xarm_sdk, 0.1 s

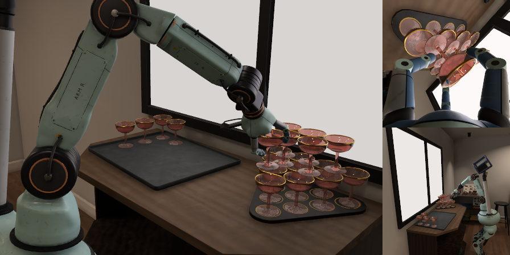R 525 -204 227, 63 13 -77, 75 15 64, 78, tips 0 -32 147, 47 27 148, -49 26 148. Base. Camera -383 -818 581, 67 69 -28, 72 -70 2
arm.set_servo_cartesian([525.1, -203.6, 226.5, 140.0, -0.3, 101.4])
arm.set_gripper_position(470)
arm.move_thumb(0.0, -32.5, 146.8)
arm.move_index(46.8, 26.7, 147.8)
arm.move_middle(-48.6, 26.5, 147.8)
base.move(0.0, 0.0, 0.0)

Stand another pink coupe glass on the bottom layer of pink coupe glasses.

arm.set_servo_cartesian([539.5, -227.5, 224.7, 140.0, -0.3, 99.2])
arm.set_gripper_position(380)
arm.move_thumb(0.0, -32.4, 146.7)
arm.move_index(41.2, 25.7, 147.8)
arm.move_middle(-42.4, 25.6, 147.9)
